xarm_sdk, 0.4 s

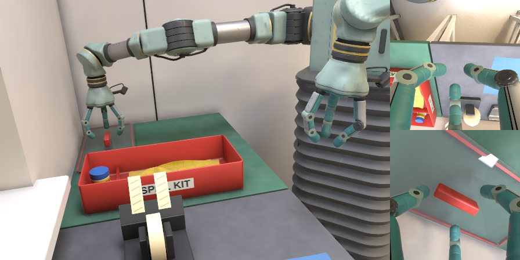R 461 -675 53, -1 0 -100, 66 75 0, 81, tips 0 -48 147, 42 24 147, -42 24 146. L 467 26 170, 7 -15 -99, 20 97 -14, 30, tips 0 23 147, 20 -11 146, -20 -11 146. Base. Camera 1101 195 435, -74 -57 -36, -59 80 -7
right.set_servo_cartesian([460.5, -675.0, 53.0, -179.8, -0.4, 138.4])
right.set_gripper_position(484)
right.move_thumb(0.0, -48.4, 146.7)
right.move_index(42.1, 24.0, 146.9)
right.move_middle(-42.1, 24.1, 146.3)
left.set_servo_cartesian([467.0, 25.8, 170.3, -172.0, 5.5, 169.1])
left.set_gripper_position(180)
left.move_thumb(0.0, 23.2, 146.6)
left.move_index(19.9, -11.4, 146.5)
left.move_middle(-19.9, -11.3, 146.3)
base.move(0.0, 0.0, 0.0)

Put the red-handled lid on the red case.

right.set_servo_cartesian([457.8, -676.1, 29.5, -179.8, -0.5, 138.0])
right.set_gripper_position(391)
right.move_thumb(0.0, -39.7, 146.7)
right.move_index(34.2, 19.5, 146.9)
right.move_middle(-35.1, 20.6, 146.3)
left.set_servo_cartesian([466.9, 25.5, 170.1, -172.0, 5.5, 169.1])
left.set_gripper_position(183)
left.move_thumb(0.0, 23.8, 146.7)
left.move_index(20.3, -12.1, 146.7)
left.move_middle(-20.5, -11.8, 146.5)
